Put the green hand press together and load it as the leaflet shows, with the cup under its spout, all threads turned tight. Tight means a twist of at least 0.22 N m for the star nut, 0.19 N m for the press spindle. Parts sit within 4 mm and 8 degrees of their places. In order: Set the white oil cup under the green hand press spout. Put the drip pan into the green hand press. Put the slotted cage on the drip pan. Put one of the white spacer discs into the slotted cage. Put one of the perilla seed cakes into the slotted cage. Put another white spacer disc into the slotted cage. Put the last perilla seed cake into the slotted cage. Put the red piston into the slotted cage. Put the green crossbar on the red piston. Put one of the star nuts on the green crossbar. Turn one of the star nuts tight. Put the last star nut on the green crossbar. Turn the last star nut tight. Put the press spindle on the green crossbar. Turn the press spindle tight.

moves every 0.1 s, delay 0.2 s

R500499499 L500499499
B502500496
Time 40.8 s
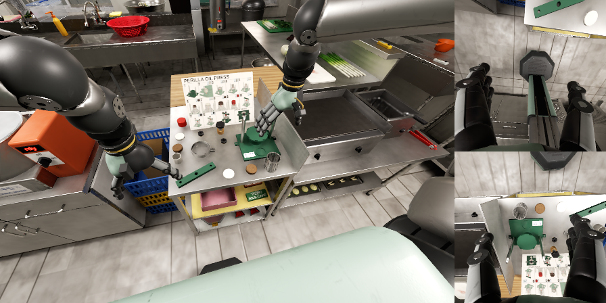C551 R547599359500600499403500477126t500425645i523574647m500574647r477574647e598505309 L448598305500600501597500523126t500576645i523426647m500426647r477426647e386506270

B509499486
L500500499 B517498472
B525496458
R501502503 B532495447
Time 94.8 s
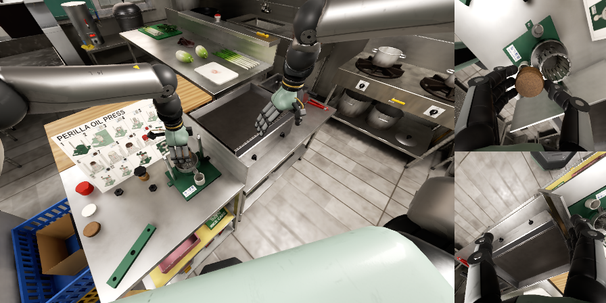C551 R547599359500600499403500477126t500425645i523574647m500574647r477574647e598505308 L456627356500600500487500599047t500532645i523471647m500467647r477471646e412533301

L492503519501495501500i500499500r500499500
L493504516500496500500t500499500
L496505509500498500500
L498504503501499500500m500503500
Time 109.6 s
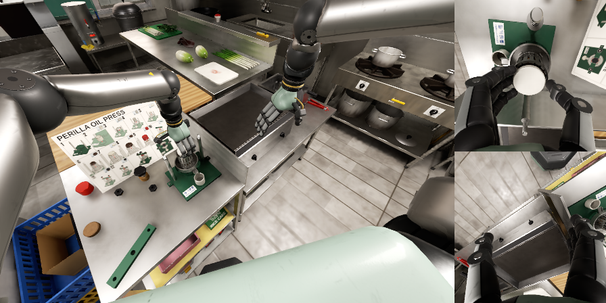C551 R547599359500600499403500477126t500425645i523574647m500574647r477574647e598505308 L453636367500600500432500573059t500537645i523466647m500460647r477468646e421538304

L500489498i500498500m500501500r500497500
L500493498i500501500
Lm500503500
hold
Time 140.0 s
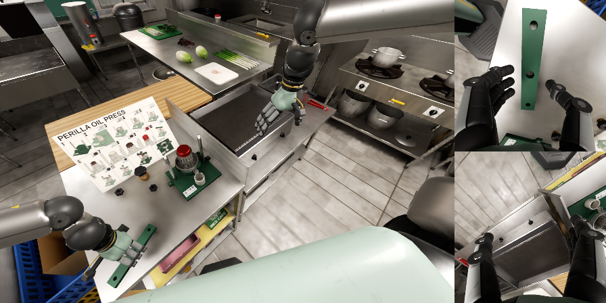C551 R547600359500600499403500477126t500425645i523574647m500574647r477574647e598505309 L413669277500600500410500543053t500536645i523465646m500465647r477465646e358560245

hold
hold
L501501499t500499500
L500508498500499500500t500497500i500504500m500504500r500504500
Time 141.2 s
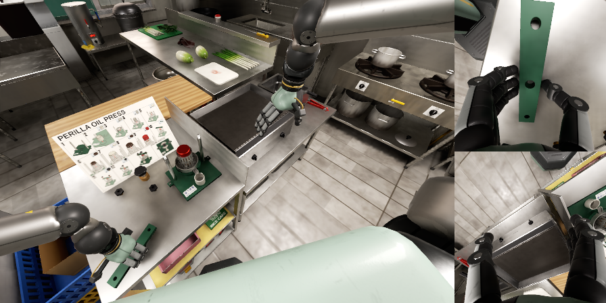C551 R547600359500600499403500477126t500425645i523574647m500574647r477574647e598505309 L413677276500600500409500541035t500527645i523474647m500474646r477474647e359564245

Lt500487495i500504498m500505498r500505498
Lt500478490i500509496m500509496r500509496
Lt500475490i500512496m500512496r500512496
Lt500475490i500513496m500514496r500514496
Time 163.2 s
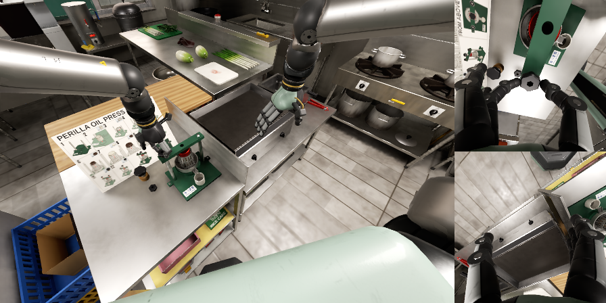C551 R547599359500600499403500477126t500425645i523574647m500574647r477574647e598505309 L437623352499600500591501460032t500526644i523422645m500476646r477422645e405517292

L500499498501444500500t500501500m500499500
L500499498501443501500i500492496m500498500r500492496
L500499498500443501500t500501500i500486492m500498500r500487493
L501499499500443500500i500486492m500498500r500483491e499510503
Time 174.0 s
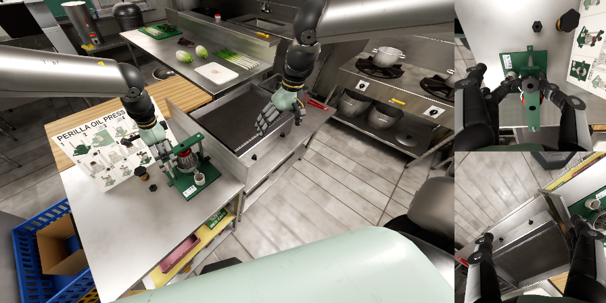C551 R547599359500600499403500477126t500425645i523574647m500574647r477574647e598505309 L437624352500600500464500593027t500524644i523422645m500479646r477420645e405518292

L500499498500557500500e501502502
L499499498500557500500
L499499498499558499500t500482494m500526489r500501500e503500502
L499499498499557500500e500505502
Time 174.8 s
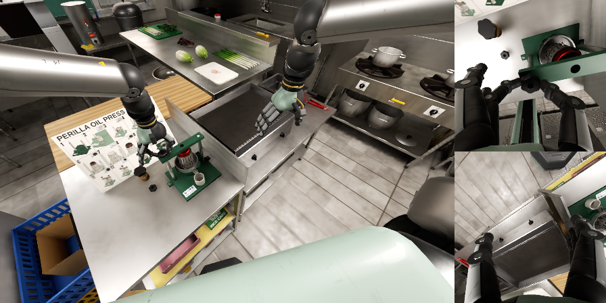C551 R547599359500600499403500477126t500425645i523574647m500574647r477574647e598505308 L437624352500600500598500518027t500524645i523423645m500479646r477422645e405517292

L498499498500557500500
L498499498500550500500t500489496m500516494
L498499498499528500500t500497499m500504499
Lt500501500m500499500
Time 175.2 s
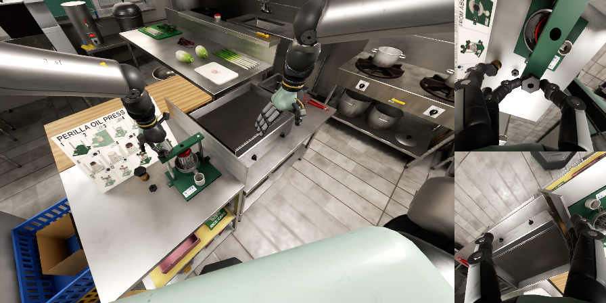C551 R547600359500600499403500477126t500425645i523574647m500574647r477574647e598505308 L437624352500600500580500440028t500524645i523423645m500479646r477423645e407515292

hold
L497499498501492500500m500499500
L498499498501470500500t500501500e490514502
L499499498500451500500t500503500m500496500e484524503
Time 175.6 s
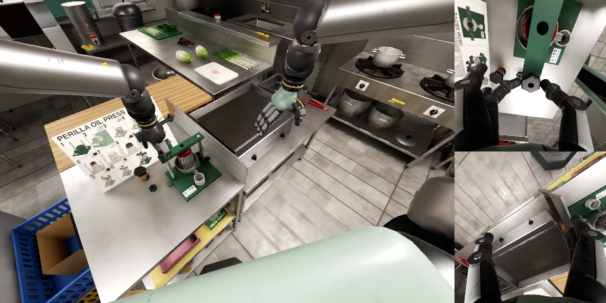C551 R547600359500600499403500477126t500425645i523574647m500574647r477574647e598505308 L437624352500600500579500438032t500527645i523423645m500477647r477423645e407515292

L499500498500445500500t500504500
L499500498500443501500
L500499498500443501500t500501500
L501499498501443500500i500489494m500499500r500489494
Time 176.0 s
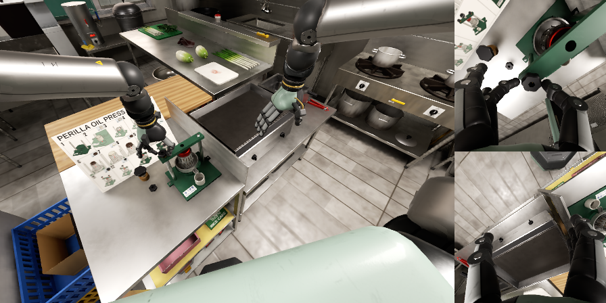C551 R547599359500600499403500477126t500425645i523574647m500574647r477574647e598505309 L437624352500600500599500513038t500530645i523423645m500474647r477423645e402523293

L501499498501443500500i500483491m500499500r500486493e497510502
L500500498500444501500m500499500r500482490
L500500498500443501500i500487491r500485490
L500500498500443500500i500490492r500488491e499508502
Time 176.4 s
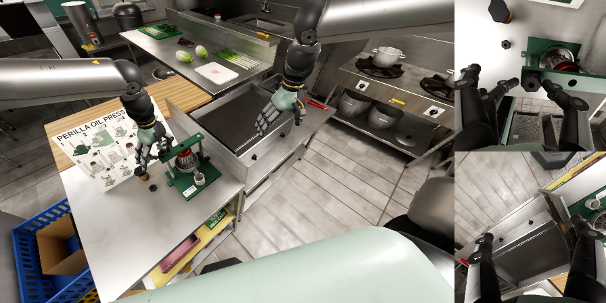C551 R547599359500600499403500477126t500425645i523574647m500574647r477574647e598505309 L437624352500600500554500584040t500530645i523409638m500473647r477410639e399528293

L500499499501444500500i500492493e503500502
L500499499501443501500e503500502
L501499498500444501500i500497498r500498498e503501502
L500499499500443500500e503502502
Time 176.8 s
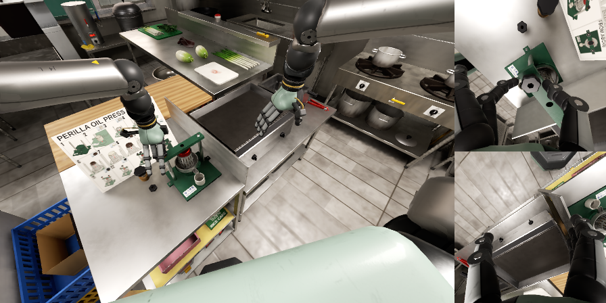C551 R547599359500600499403500477126t500425645i523574647m500574647r477574647e598505308 L437624352500600500470500596040t500530645i523399630m500472647r477399630e398529293

L500499499501443500500e503498501
L500499499501443500500
L500499499500444500500e503500502
L499500499500443500500
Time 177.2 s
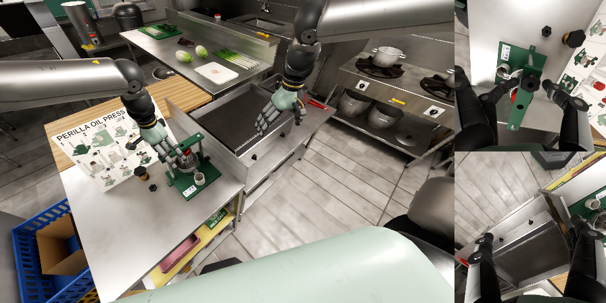C551 R547599359500600499403500477126t500425645i523574647m500574647r477574647e598505308 L437624352500600501408500539040t500530645i523397629m500472647r477398629e398529293

L500499499500443501500e503500502
L499500498500443500500e503501502
L500498499501443500500e503498501
L499500498500444501500
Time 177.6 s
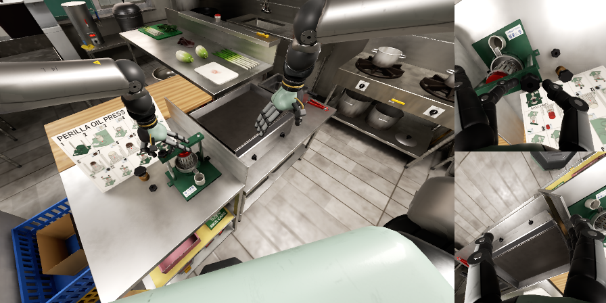C551 R547599359500600499403500477126t500425645i523574647m500574647r477574647e598505308 L437624352500600500411500454040t500530645i523398629m500472647r477398629e399529293

L499499499500443501500e503501502
L499500499501450500500t500497500m500503500
L500498499501471500500t500495500m500505500
L499500498500490500500t500495500m500505500e502501502
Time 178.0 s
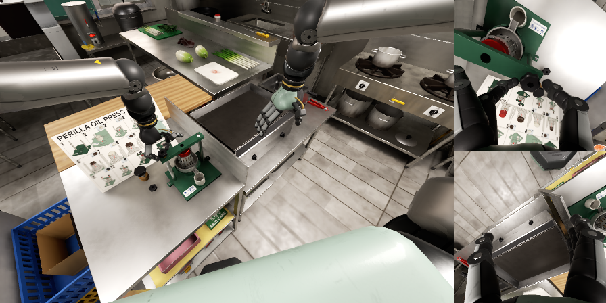C551 R547599359500600499403500477126t500425645i523574647m500574647r477574647e598505308 L437624352500600500474500404039t500530645i523398629m500473647r477398629e399529294

Lt500495500m500505500
L500499498t500498499m500502499
Lt500490497i500502502m500515495r500503503
Lt500484494i500505505m500525490r500506505
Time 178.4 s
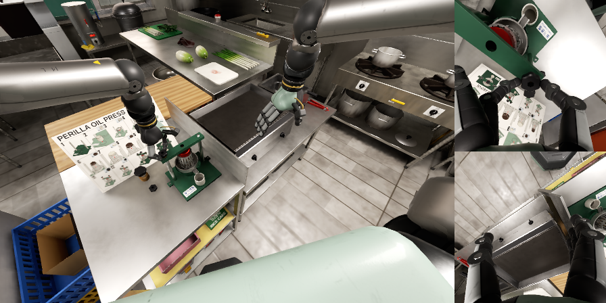C551 R547600359500600499403500477126t500425645i523574647m500574647r477574647e598505309 L437624352499600500482500402031t500526645i523398629m500477647r477398629e399530294

L500499499500507500500t500482494i500508506m500527489
L500499498500529499500t500482494i500507506m500527489r500506505
L500498498500549499500i500506505r500506505e506490500
L500498498500556500500t500481493i500507505m500529487r500507505
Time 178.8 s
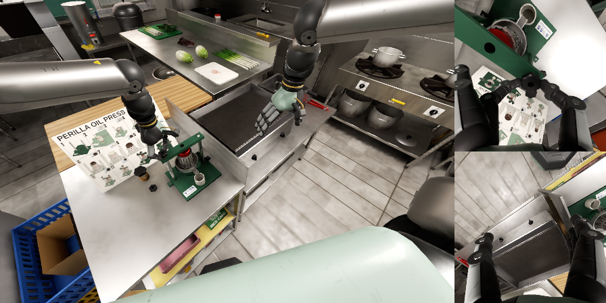C551 R547600359500600499403500477126t500425645i523574647m500574647r477574647e598505308 L437624352500600500464500407028t500524644i523405635m500479646r477403634e399529293

L500499498500556500500t500480492m500531486
L500499497499557500500r500505503e510487501
L500498497499558500500i500504502r500506504
L500498498500557499500t500481493i500504502m500530487r500507504
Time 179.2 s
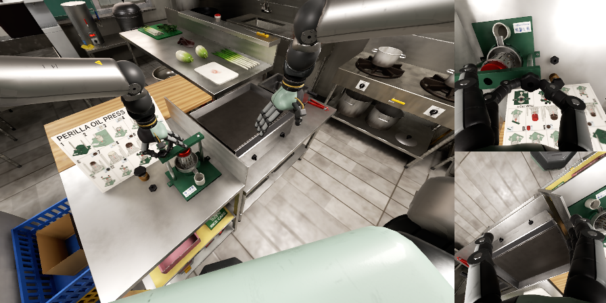C551 R547599359500600499403500477126t500425645i523574647m500574647r477574647e598505308 L437624352500600500405500468027t500523644i523411640m500479646r477410639e402523293

L499499497500558499500i500505503
L499498497500558500500i500505503m500529487r500503501
L499498497500557500500r500503501e504500502
L498499497499557500500t500482493r500503501e501504502
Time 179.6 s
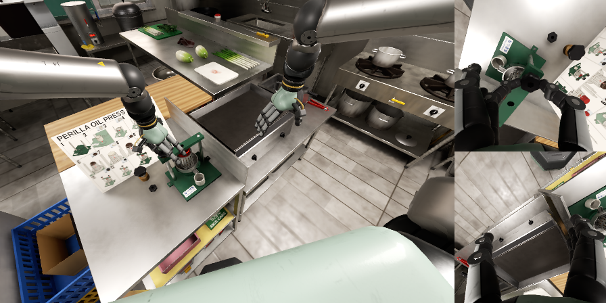C551 R547600359500600499403500477126t500425645i523574647m500574647r477574647e598505308 L437624352500600500414500552027t500524644i523416643m500479646r477417643e405518292

L498499497499557499500i500501500r500504502e501502501
L498498497500558499500e500502501
L498498498500557500500
L498499498500557500500i500502501m500528488r500502501e502501502
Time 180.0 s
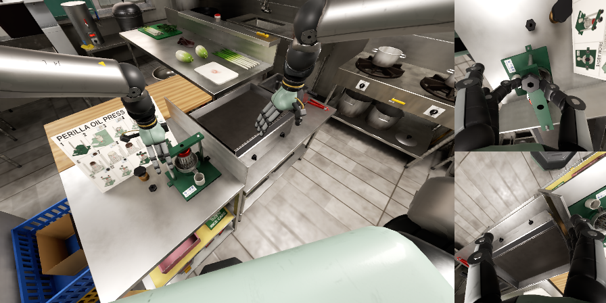C551 R547599359500600499403500477126t500425645i523574647m500574647r477574647e598505308 L437624351500600500485500599027t500524644i523419644m500479646r477421644e404518292

L497499498500557500500
L497499498500557499500e501501501
L497498499500556500500e500505502
L498498499500557500500e500505502
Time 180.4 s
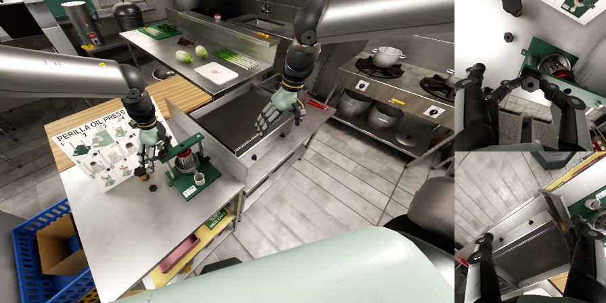C551 R547600359500600499403500477126t500425645i523574647m500574647r477574647e598505308 L437625351500600500567500575027t500524644i523421645m500479646r477422645e405518292

L498499499500557500500e502502502
L498499499500557499500e502501502
L498498499500557499500e504499502
L498499500500556500500
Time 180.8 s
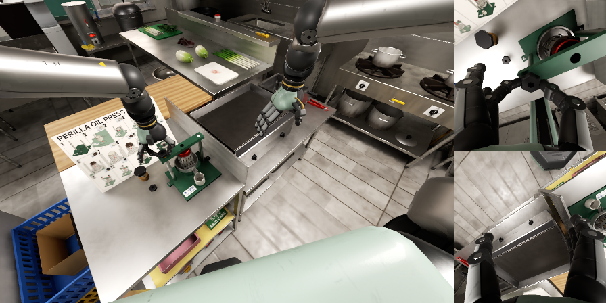C551 R547599359500600499403500477126t500425645i523574647m500574647r477574647e598505309 L437625352500600500600500496027t500524644i523421645m500479646r477422645e404518292

L499499500500549500500t500487496m500519493
L499498499500528500500t500497499m500504499
Lt500501500m500499500
L499499499500500500500
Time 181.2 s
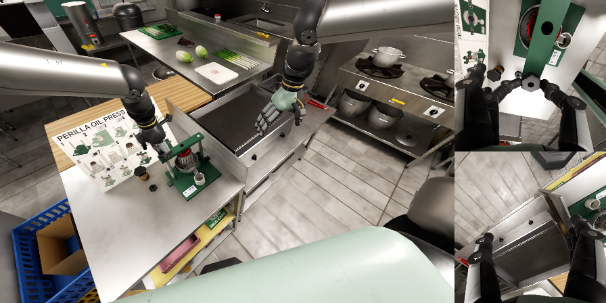C551 R547599359500600499403500477126t500425645i523574647m500574647r477574647e598505309 L437625352500600500576500435028t500525645i523421645m500479646r477422645e407515292

L499499499500491500500m500499500
L500499498501470500500t500500499
L500499498501452500500t500503500m500496500e486522503
L499500498500445500500m500497500
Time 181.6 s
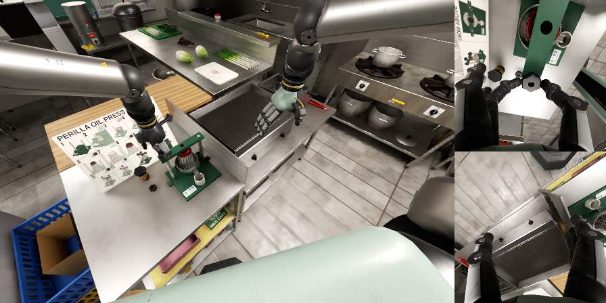C551 R547600359500600499403500477126t500425645i523574647m500574647r477574647e598505309 L437624352500600500588500452032t500527645i523421645m500477647r477422645e406516292

L498500498500443500500i500498499m500497500r500498499
L500499498500443501500t500501500i500491495m500498500r500491495
L500500497500443501500i500486492m500498500r500486492
L501499498500443501500i500486492r500485491e498511503
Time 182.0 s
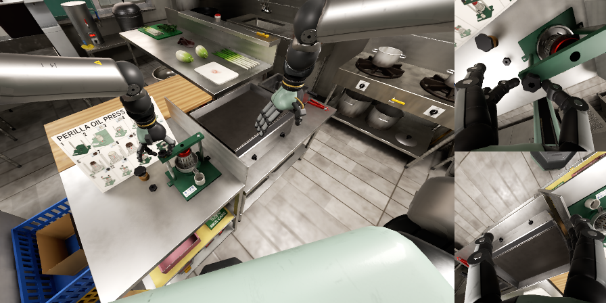C551 R547599359500600499403500477126t500425645i523574647m500574647r477574647e598505308 L437624352500600500594500535038t500529645i523419644m500474647r477420644e401524293

L500499498501443500500i500487491r500485490
L500500498501443500500i500491493e498510502
L500500498500443500500t500501500i500493494r500492494e501507503
L500499499500444501500i500495495r500495496e504501503
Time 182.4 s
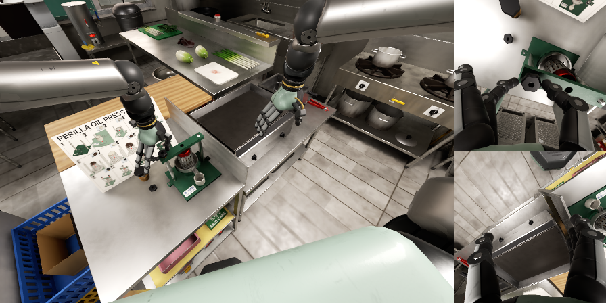C551 R547599359500600499403500477126t500425645i523574647m500574647r477574647e598505309 L437624351500600500533500594039t500529645i523403634m500472647r477403634e398529293

L500499499500443501500e503501502
L501499499501443500500i500498498r500498498e504499502
L501499499501443500500i500498499
L500499499500443500500e504501503
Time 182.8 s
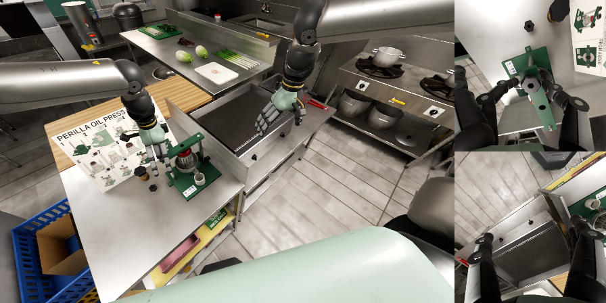C551 R547599359500600499403500477126t500425645i523574647m500574647r477574647e598505308 L437624351500600500450500586040t500530645i523399630m500472647r477398630e398529293

L499500499500443500500e504501503
L500498499501444501500e504499502
L500500498500443501500e502503502
L500499499500443500500e503500502
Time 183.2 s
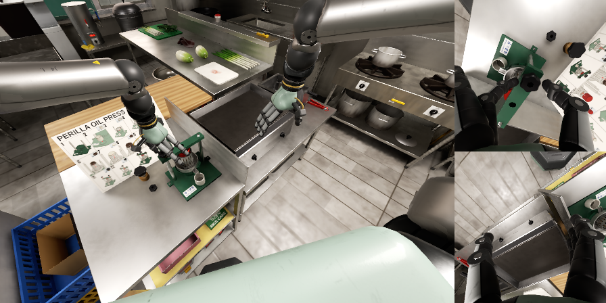C551 R547599359500600499403500477126t500425645i523574647m500574647r477574647e598505308 L437624352500600500401500517040t500530645i523397629m500472647r477398629e399529293

L499499499500443500500
L499499499501443500500e501501501
L499500498501443501500e502500501
L499499499500444501500e504499502
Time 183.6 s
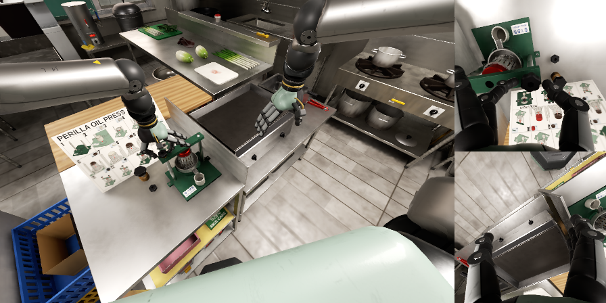C551 R547600359500600499403500477126t500425645i523574647m500574647r477574647e598505309 L437625352500600500424500435040t500530645i523397629m500472647r477398629e398530294

L500499499500450500500t500498500m500503500
L500499499501470500500t500496500m500505500
L499500498500489500500m500505500e501502501
L499499498500498500500t500496500m500505500
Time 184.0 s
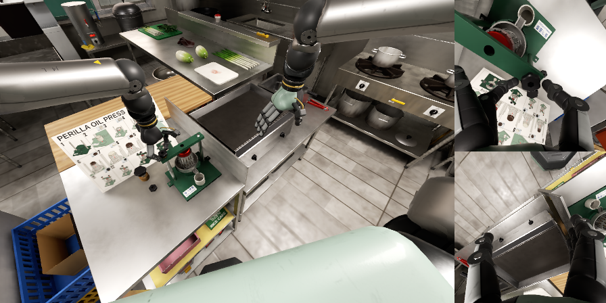C551 R547599359500600499403500477126t500425645i523574647m500574647r477574647e598505309 L437624352500600500482500402037t500529645i523397629m500474647r477398629e398531294

Lt500496500m500504500
Lt500496500m500501500
Lt500495499i500501501m500510497r500501501
L500499498500507500500t500486495i500503503m500524490r500505504
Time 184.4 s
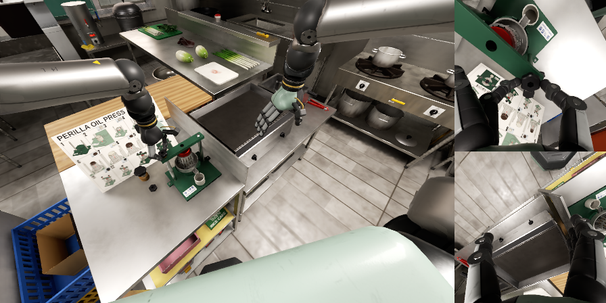C551 R547599359500600499403500477126t500425645i523574647m500574647r477574647e598505308 L437624352500600500484500401031t500525645i523397629m500477647r477398629e398530294

L500499499500527500500t500477491i500507506m500537482r500506505
L500499498500546499500t500476490i500508506m500537481r500506505e507490501
L500499498500552499500t500476490i500507506m500537481r500506505
L499499498500553500500i500506505r500506505
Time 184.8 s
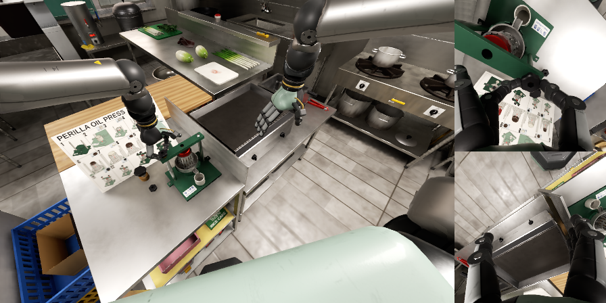C551 R547599359500600499403500477126t500425645i523574647m500574647r477574647e598505308 L437624352500600500448500414027t500524644i523403634m500479646r477403633e400528293

L499499498500554500500i500507504r500507505e509488501
L499499498500554500500r500507504
L499499498499553499500i500503502r500507504e506495501
L499499498499553499500r500507504e503499501
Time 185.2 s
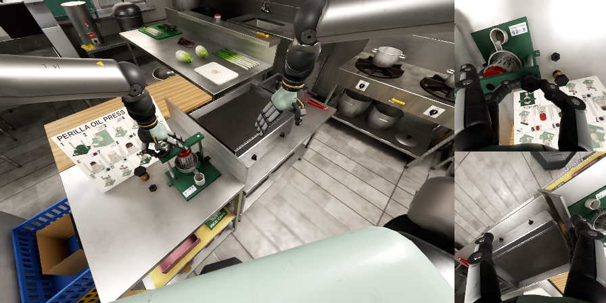C551 R547600359500600499403500477126t500425645i523574647m500574647r477574647e598505308 L437625352499600500402500479027t500524644i523413641m500479646r477410639e402522293

L499498497500554500500r500507504e501502501
L499499497500554500500r500507504e500503501
L499499498500553499500e501501501
L498499498500553499500e502499501
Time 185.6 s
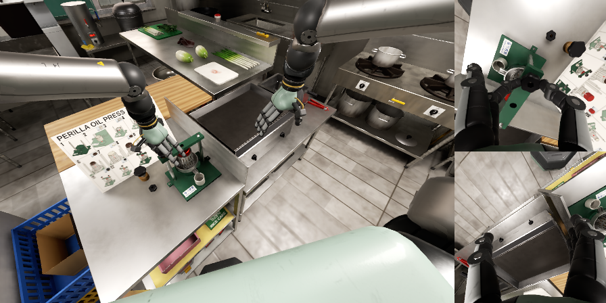C551 R547599359500600499403500477126t500425645i523574647m500574647r477574647e598505308 L437624352500600500418500557026t500524644i523414642m500479646r477418643e402522293

L498499497500553500500e503500502
L498499498500554500500e501503502
L498499498500554500500e502502502
L498499498500553500500e501503502
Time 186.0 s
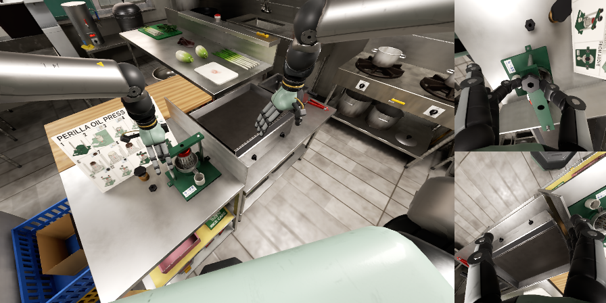C551 R547600359500600499403500477126t500425645i523574647m500574647r477574647e598505308 L437625352500600500485500599026t500524644i523413642m500479646r477421645e402522293

L498499498500553500500
L498499498499553499500e503501502
L498499498499553500500e501504502
L498499499500553500500e501503502
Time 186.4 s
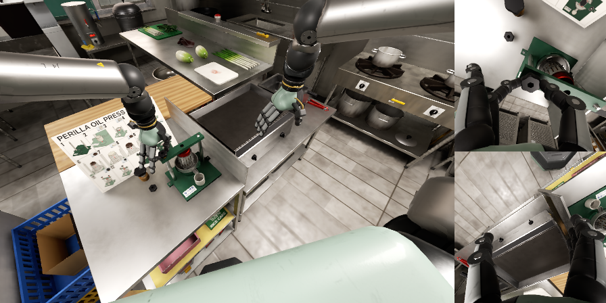C551 R547600359500600499403500477126t500425645i523574647m500574647r477574647e598505308 L437625352500600500562500579026t500524644i523413642m500479646r477421645e402522293

L498499499500553499500e502500501
L498499499500552499500e503499501
L498499499500547500500e502503502
L498499499500540500500e501504502
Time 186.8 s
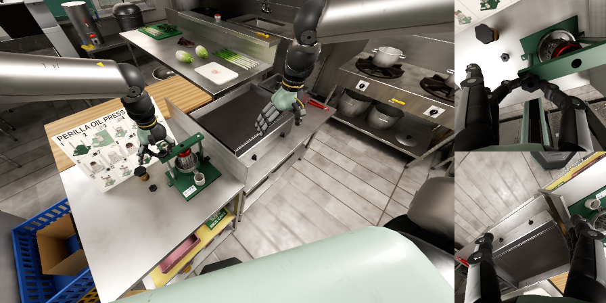C551 R547599359500600499403500477126t500425645i523574647m500574647r477574647e598505309 L437625352500600500599500510026t500524644i523413641m500480646r477421645e402521293

L498498499500533500500
L498499499500527500500
L499499499500522500500
L499498499500517500500
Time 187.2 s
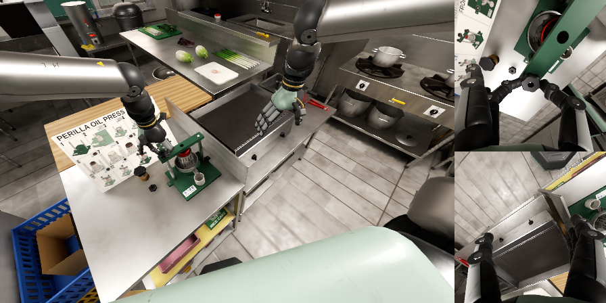C551 R547599359500600499403500477126t500425645i523574647m500574647r477574647e598505308 L437625352500600500592500460026t500524644i523413641m500480646r477421645e403521293

L499499499500512500500
L499499499500508500500
hold
hold
